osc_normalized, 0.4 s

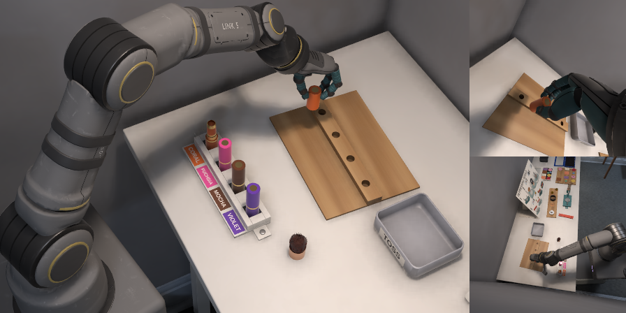R 586 55 109, 1 0 -100, 91 -41 1, 16, tips 13 25 105, 20 54 105, 5 54 106. Base. Camera -61 -569 1107, 36 48 -80, 80 -60 1

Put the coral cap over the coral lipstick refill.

[-0.538, 0.224, 0.090, 0.000, 0.000, 0.000, 0.98, 0.000, 0.000, 0.000, 0.000, 0.000, 0.000, 0.000, 0.000, 0.000, 0.000, 0.000, 0.000]
